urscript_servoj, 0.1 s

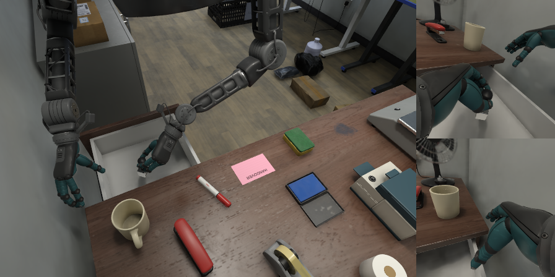R joints -54 8 20 123 23 -23 32, 274 -382 771, 36 27 -89, 78 -61 12, 96, tips 15 -12 123, 21 106 124, 4 106 125, -13 107 122. L joints 17 12 -92 83 -32 -23 120, 206 -223 703, -27 -70 -66, -93 37 -1, 20, tips 15 -29 124, 23 -65 125, 6 -64 124, -10 -43 56. Torso joints 395. Camera 703 -236 1405, -55 30 -78, 44 90 3
servoj([-0.9442, 0.1359, 0.3406, 2.1539, 0.3960, -0.3949, 0.5624]) # right
rq_move(0) # right
set_thumb([0.015, -0.012, 0.123]) # right
set_index([0.021, 0.106, 0.124]) # right
set_middle([0.004, 0.106, 0.125]) # right
set_ring([-0.013, 0.107, 0.122]) # right
servoj([0.2950, 0.2032, -1.5996, 1.4509, -0.5569, -0.3931, 2.0879]) # left
rq_move(201) # left
set_thumb([0.015, -0.029, 0.124]) # left
set_index([0.023, -0.065, 0.125]) # left
set_middle([0.006, -0.064, 0.124]) # left
set_ring([-0.010, -0.043, 0.056]) # left
set_torso([0.395])

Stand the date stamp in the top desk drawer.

servoj([0.2082, 0.1512, -1.5109, 1.2988, -0.7267, -0.2862, 2.1583]) # left
rq_move(242) # left
set_thumb([0.016, -0.040, 0.121]) # left
set_index([0.023, -0.058, 0.124]) # left
set_middle([0.006, -0.060, 0.123]) # left
